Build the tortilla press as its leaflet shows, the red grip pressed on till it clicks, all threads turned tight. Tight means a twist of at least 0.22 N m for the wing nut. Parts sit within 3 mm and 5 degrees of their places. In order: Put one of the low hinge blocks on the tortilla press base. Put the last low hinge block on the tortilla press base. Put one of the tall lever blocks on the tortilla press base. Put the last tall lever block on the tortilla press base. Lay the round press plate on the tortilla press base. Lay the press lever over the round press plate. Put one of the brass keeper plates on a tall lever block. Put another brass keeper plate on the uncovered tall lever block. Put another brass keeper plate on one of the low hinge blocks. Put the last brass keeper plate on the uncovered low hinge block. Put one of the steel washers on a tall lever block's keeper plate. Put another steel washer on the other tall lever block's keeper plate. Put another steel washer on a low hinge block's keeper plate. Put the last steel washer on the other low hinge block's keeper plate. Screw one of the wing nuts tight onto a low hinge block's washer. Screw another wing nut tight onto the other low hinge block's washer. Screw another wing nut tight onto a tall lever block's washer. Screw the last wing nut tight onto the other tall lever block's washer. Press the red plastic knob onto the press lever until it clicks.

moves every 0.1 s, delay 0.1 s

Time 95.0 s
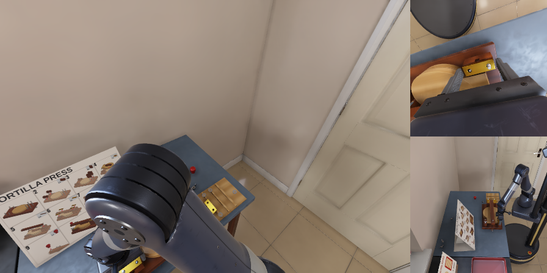C538 R437670293500600500420500440078e482541281

R506476505499496500500
R517474513498490499500
R527475522498484498500
R533478528498480497500
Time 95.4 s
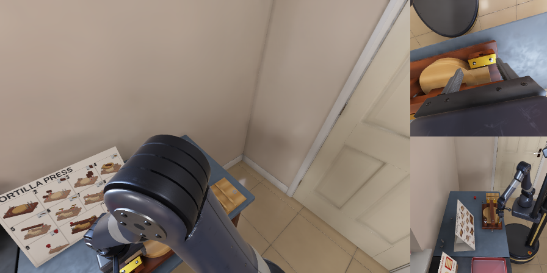C538 R440661296500600499425499434078e490537281

R537481531498477497500
R539484532498476497500
R539487533498476496500
R540489534499476496500
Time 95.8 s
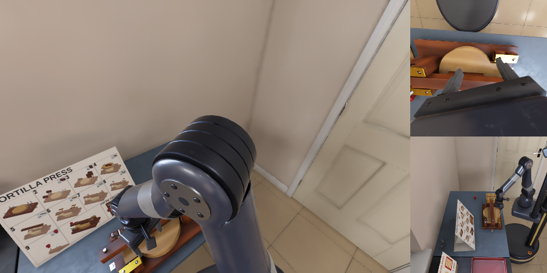C538 R455653309504600496450499413078e502532284

R540491534500475496500
R540493535500475496500
R541496536500475495500
R540499536501475495500
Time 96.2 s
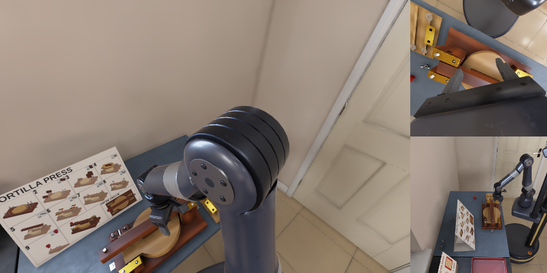C538 R472648324511599498486499401078e510530286

R540503536501475495500
R540507535501475496500
R539512535502476496500
R537518533502477496500
